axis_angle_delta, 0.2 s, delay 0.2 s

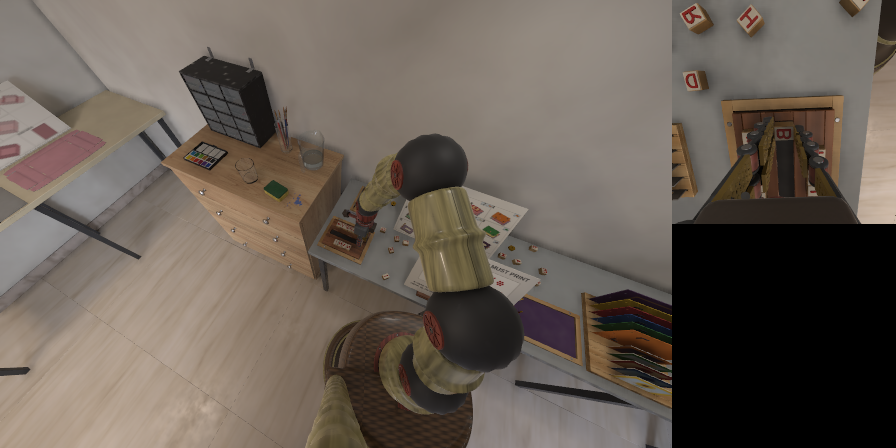R 499 142 53, 0 0 -100, -94 33 0, 25. Base. Camera 45 202 960, 50 6 -86, 12 -99 0

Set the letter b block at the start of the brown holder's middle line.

position: -0.1 -0.2 -0.9; gripper: 2.0
base: 0.0 0.0 0.0
